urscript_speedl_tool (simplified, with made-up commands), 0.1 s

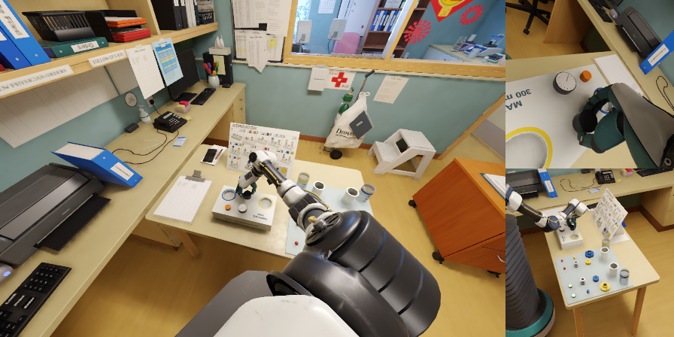R -29 707 518, 1 100 0, -96 1 -28, 35, tips 15 20 124, 24 71 125, 6 70 125, -10 40 65, -21 39 59. Base. Head -43 45. Camera 1561, 0 71 70, 100 0 0

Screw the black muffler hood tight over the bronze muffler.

speedl(in_tool([0.000, 0.000, 0.000, 0.04, -0.01, 1.68]), a=5)
rq_move(204)
set_thumb([0.000, 0.000, 0.000])
set_index([0.000, 0.000, 0.000])
set_middle([0.000, 0.000, 0.000])
set_ring([0.000, 0.000, 0.000])
set_little([0.000, 0.000, 0.000])
set_base([0.000, 0.000, 0.00])
set_head([0.00, 0.00])
